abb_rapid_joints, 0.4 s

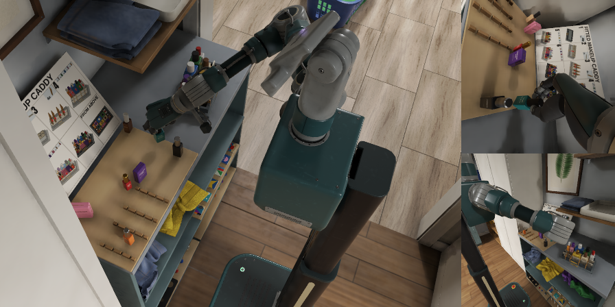R joints 50 63 -82 116 26 -41 16, 494 -181 111, 31 -26 -91, 62 78 -1, 13, tips 15 32 124, 24 60 125, 6 60 126, -10 42 56, -22 42 51. Torso joints 866. Base. Camera 42 571 1321, 15 -52 -84, -93 -36 6
MoveAbsJ [49.7,63.2,-81.8,116.3,26.2,-41.1,16.3], vmax, fine, tool0;
g_MoveTo 13.5;
Set_thumb [15.2,31.6,124.3];
Set_index [23.7,59.9,125.5];
Set_middle [6.2,60.2,125.9];
Set_ring [-10.3,42.1,55.9];
Set_little [-21.9,41.9,51.0];
Set_torso [866.5];
Set_base [0.0,0.0,0.0];

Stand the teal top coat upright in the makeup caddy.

MoveAbsJ [57.3,75.7,-83.8,124.8,43.5,-35.6,-0.6], vmax, fine, tool0;
g_MoveTo 0.0;
Set_thumb [16.1,44.3,120.4];
Set_index [22.7,54.9,123.9];
Set_middle [6.4,52.9,122.7];
Set_ring [-10.7,42.5,55.6];
Set_little [-21.5,41.8,50.9];
Set_base [0.0,0.2,0.0];
